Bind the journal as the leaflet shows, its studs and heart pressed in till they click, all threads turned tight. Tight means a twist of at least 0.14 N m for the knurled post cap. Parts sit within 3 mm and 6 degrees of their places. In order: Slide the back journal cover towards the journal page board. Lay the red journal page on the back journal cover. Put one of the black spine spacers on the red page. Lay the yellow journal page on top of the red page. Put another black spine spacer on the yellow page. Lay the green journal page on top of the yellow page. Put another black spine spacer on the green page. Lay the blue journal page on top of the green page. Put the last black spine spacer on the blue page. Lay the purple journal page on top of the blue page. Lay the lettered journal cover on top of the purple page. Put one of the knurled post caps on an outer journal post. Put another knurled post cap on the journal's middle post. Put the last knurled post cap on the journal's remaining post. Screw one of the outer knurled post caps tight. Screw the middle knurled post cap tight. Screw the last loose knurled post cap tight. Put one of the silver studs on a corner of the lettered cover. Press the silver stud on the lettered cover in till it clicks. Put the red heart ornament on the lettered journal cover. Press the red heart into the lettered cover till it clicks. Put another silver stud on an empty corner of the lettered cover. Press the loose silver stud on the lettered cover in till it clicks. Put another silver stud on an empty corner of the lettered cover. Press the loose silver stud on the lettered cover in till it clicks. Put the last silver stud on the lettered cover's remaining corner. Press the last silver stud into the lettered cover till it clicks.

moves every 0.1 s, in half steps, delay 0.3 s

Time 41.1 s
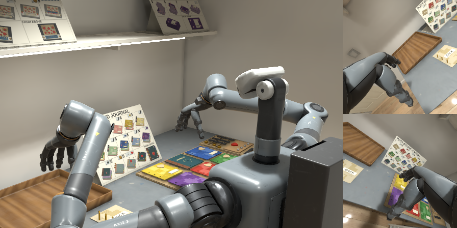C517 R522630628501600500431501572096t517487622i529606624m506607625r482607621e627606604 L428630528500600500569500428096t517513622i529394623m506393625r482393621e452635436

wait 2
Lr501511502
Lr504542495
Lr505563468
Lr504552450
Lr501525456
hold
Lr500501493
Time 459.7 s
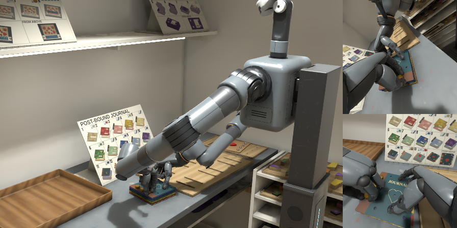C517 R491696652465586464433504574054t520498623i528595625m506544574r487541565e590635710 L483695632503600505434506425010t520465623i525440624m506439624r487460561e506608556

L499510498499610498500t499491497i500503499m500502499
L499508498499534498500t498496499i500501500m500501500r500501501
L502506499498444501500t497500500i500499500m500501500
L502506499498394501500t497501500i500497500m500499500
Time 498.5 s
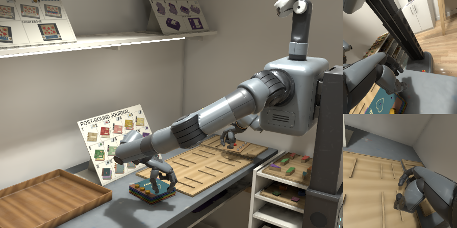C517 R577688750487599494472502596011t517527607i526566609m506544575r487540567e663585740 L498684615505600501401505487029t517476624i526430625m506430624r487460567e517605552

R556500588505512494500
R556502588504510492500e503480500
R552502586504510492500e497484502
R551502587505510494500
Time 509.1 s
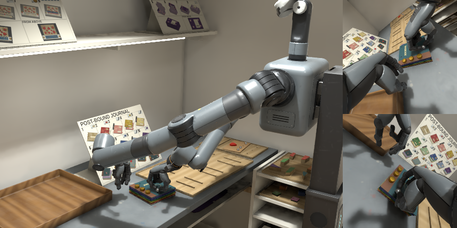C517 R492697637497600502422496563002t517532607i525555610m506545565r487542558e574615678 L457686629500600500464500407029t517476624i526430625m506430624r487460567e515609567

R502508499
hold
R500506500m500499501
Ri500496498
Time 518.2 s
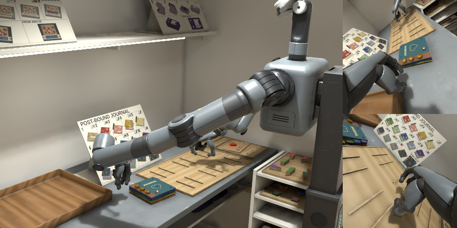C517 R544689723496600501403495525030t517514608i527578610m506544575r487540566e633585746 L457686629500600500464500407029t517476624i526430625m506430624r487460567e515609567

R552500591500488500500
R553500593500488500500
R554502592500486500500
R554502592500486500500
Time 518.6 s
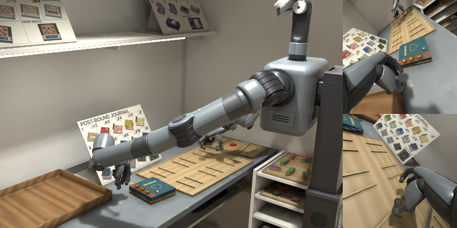C517 R555689743496600501401495516030t517514608i527578610m506544575r487540566e647582745 L457686629500600500464500407029t517476624i526430625m506430624r487460567e515609567

R554500592500488500500
R553498593500488500500
R552500591500488500500
R553500590500488500500
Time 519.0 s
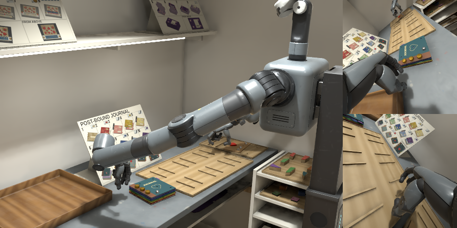C517 R566689760496600501400496507030t517514608i527578610m506544575r487540566e657586742 L457686629500600500464500407029t517476624i526430625m506430624r487460567e515609567

R552502589500488500500
R550502585500488500500
R543508573500490500500
R533512560500494500500
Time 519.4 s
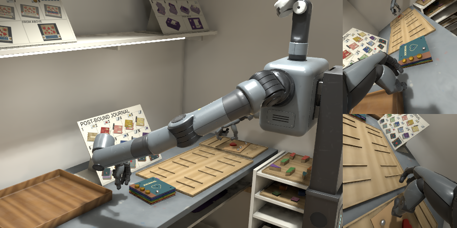C517 R579689782496600500400496496030t517514608i527578610m506544575r487540566e660592740 L457686629500600500464500407029t517476624i526430625m506430624r487460567e515609567

R521518537500496500500
R511520522
R506516508
R501510502502500499500
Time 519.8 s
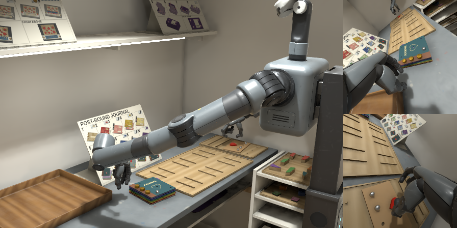C517 R587692795495600499401495490030t517514608i527578610m506544575r487540566e654599740 L457686629500600500464500407029t517476624i526430625m506430624r487460567e515609567

hold
hold
hold
hold
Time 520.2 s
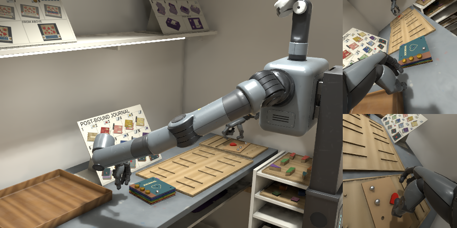C517 R587694796496600499401496490030t517514608i527578610m506544575r487540566e652601740 L457686629500600500464500407029t517476624i526430625m506430624r487460567e515609567

hold
R502506503
R503512508
R504522512
R505530514500502500500
R504532512
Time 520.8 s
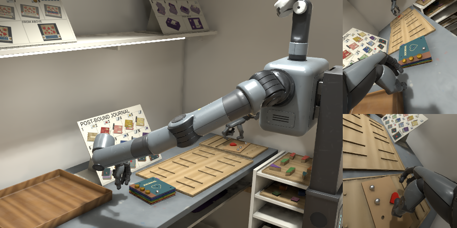C517 R588695796496600500401496490030t517514608i527578610m506544575r487540566e652601740 L457686629500600500464500407029t517476624i526430625m506430624r487460567e515609567

R503528510
R502522506
R501516502
R500512500
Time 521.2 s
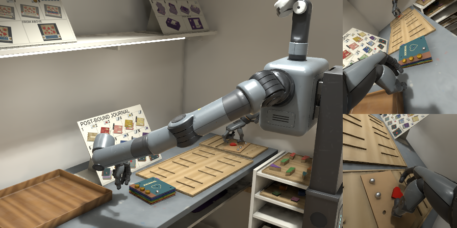C517 R589702799496600499401496491030t517514608i527578610m506544575r487540566e644610737 L457686629500600500464500407029t517476624i526430625m506430624r487460567e515609567

R500508500
hold
Rt500499501
Rt500503500i500497499
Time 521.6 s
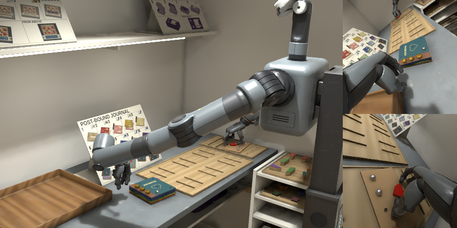C517 R589704799496600500400496491030t517515608i527578610m506544575r487540566e641612736 L457686629500600500464500407029t517476624i526430625m506430624r487460567e515609567

Rt500505500i500495499
hold
Rt500505500i500495500
Ri500495500
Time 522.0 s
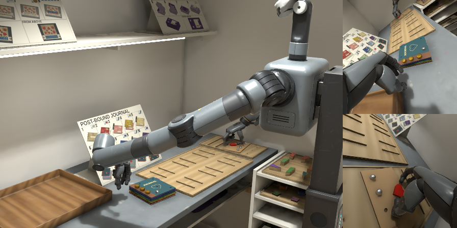C517 R589704800496600500400496491028t518515608i527577609m506544575r487540566e641612736 L457686629500600500464500407029t517476624i526430625m506430624r487460567e515609567

Ri500495500
Rt500503501i500495500
Rt500503501i500501500
Rt500504501i500501500
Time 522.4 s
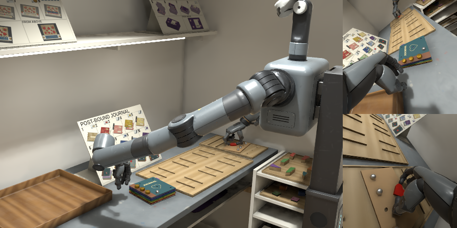C517 R589704800496600500400496491021t517519607i526571609m506544575r487540566e641613736 L457686629500600500464500407029t517476624i526430625m506430624r487460567e515609567

Rt500504500
Rt500501500i500496499m500500499
Rt500502499i499494498m500500497r500500497
hold
Rt500503500m500500497r500500497
Rm500500497r500500497
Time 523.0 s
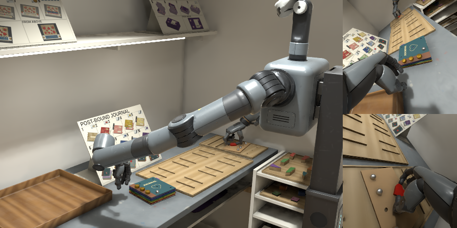C517 R589704800496600500400496491018t517522607i526569609m506544574r487540566e641613736 L457686629500600500464500407029t517476624i526430625m506430624r487460567e515609567

Rm500500497r500500497
Rm500500497r500500497
hold
Rm500500497r500501498
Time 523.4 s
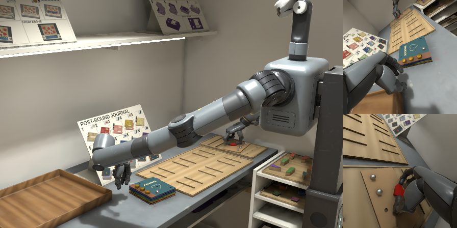C517 R589704799496600500400496491017t517522607i526569609m506544570r487540562e641613736 L457686629500600500464500407029t517476624i526430625m506430624r487460567e515609567

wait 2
R499504498m500501498r500501499
R499500498 L498498501
R500490500 L498496501
R500478500 L498494501
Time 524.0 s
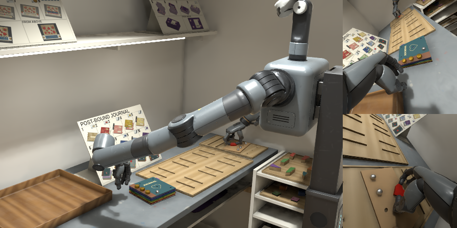C517 R589704799496600500400496491017t517522607i526569609m506544566r487541559e641612736 L457686629500600500464500407029t517476624i526430625m506430624r487460567e515609567

R500458497
R497448490 L500496497500502500500
R489446478500502500500
R477454463 L500500500
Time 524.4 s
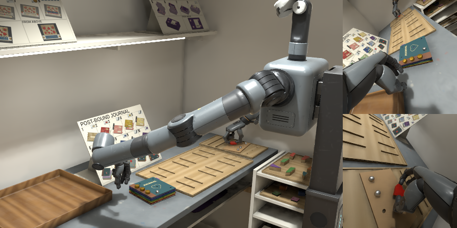C517 R588699799496600500401496491018t517522608i526569609m506545565r487542558e646607738 L456685629500600500464500407029t517476624i526430625m506430624r487460567e514609567

R463470441498504501500
R450482425
R445494414500504500500
R441498409500504500500
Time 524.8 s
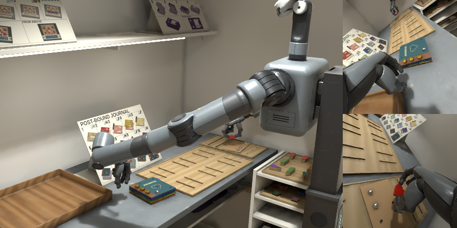C517 R585690794496600500400496492018t517522608i526569609m506545565r487542558e654598740 L456685629500600500463500407029t517476624i526430625m506430624r487460567e514608567

R440500407498504501500
R440498407498504501500
R440498407500506500500
R440500407
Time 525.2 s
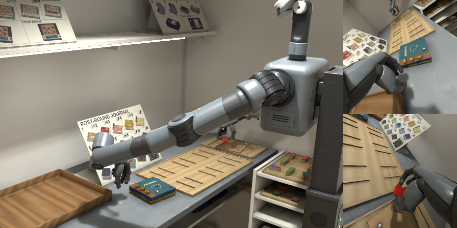C517 R571689773496600500400496496018t517522608i526569609m506545565r487542558e658591741 L456685629500600500463500407029t517476624i526430625m506430624r487460567e514608567

R440500407500504500500
R440500407498506501500
R439500406
R439500406500504500500
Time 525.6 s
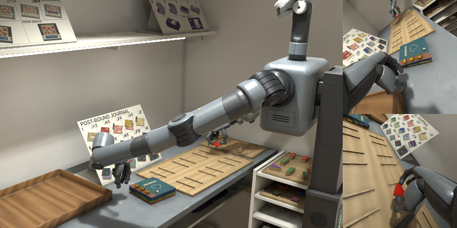C517 R558689753496600500400496500018t517522608i526569609m506545565r487542558e651587743 L456685629500600500463500407029t517476624i526430625m506430624r487460567e514608567

R441498409499506498500
R442498411499506498500e393468498
R442500411e392476489
R442500411502504499500e396486481
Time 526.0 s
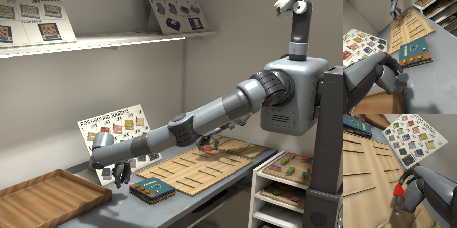C517 R544689732495600500400495504018t517522608i526569609m506545565r487542558e632580746 L456685629500600500463500407029t517476624i526430625m506430624r487460567e514608567

R444502409502504499500e406496476
R443500408500504500500e409500469
R441500409500504500500t501503498
R440498407500506500500
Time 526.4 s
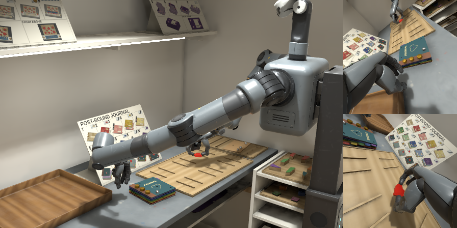C517 R533689715496600500400496507018t517522608i526569609m506545565r487542558e615577744 L456685629500600500463500407029t517476624i526430625m506430624r487460567e514608567

R440498407e416508448
R441500409502504499500
R440498410503506500500
R440500407501506502500e432516434
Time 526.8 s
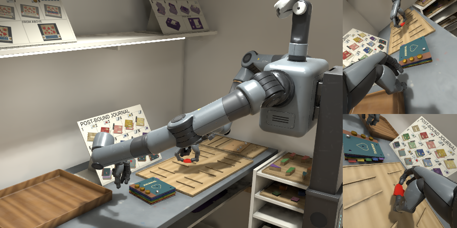C517 R519689693496600500401496511017t517523607i526569609m506545565r487542558e592578733 L456685629500600500463500407029t517476624i526430625m506430624r487460567e514609567

R440498407e440516430
R440498407500504500500e442516423
R442500411500506500500e449518423
R443502415e456526423
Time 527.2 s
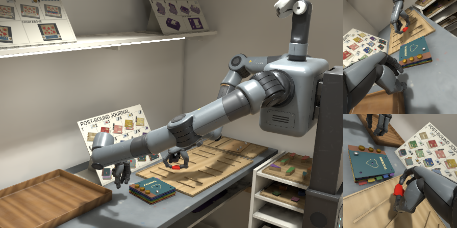C517 R505689673496600501401496514017t517523607i526569609m506545565r487542558e577581719 L456685629500600500463500407029t517476624i526430625m506430624r487460567e514608567

R450506427501504502500e476540438
R461512442e487546450
R478518464e496538465
R488518481
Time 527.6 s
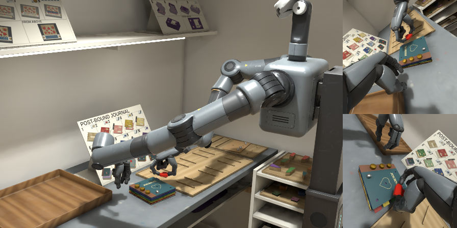C517 R494690657496600501402496517017t517523607i526569609m506545565r487542558e569584706 L456685629500600500463500407029t517476624i526430625m506430624r487460567e514609567

R495514494
R499512498e506520501
hold
R501502502
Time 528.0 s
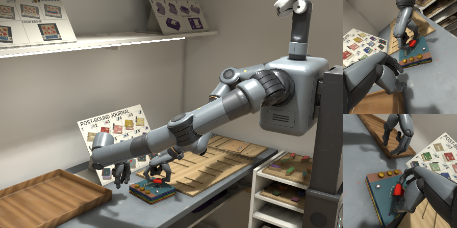C517 R490694649496600501402496518017t517523607i526569609m506545565r487542558e568593697 L456685629500600500463500407029t517476624i526430625m506430624r487460567e514608567

hold
hold
hold
R498502501499502498500
R497504502499504498500
